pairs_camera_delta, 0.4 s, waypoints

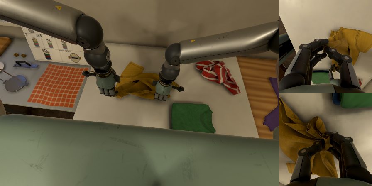R 117 12 703, -3 44 90, -18 88 -44, 2, tips 0 -8 143, 23 6 145, 0 12 147, -23 4 144. L -131 -14 587, -1 44 90, 23 -87 43, 1, tips 0 6 143, 23 -1 143, 0 -13 148, -23 -2 144. Base. Head 6 64. Camera 1494, 0 -43 -90

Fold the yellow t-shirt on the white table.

R: position x=+0 y=-2 z=+1 grip=+22 thumb thumb_x=+0 thumb_y=-15 thumb_z=+2 index index_x=+0 index_y=+14 index_z=+2 middle middle_x=+0 middle_y=+8 middle_z=+0 ring ring_x=+0 ring_y=+16 ring_z=+3 | L: position x=+0 y=+0 z=+0 rotation rx=+0.5 ry=+0.3 rz=-0.2 grip=-1 thumb thumb_x=+0 thumb_y=-10 thumb_z=-5 index index_x=+0 index_y=+0 index_z=+0 middle middle_x=+0 middle_y=+14 middle_z=-5 ring ring_x=+0 ring_y=+0 ring_z=+0 | base forward=+0 left=+0 turn_left=+0.0 | head pan=-0.5 tilt=-0.3
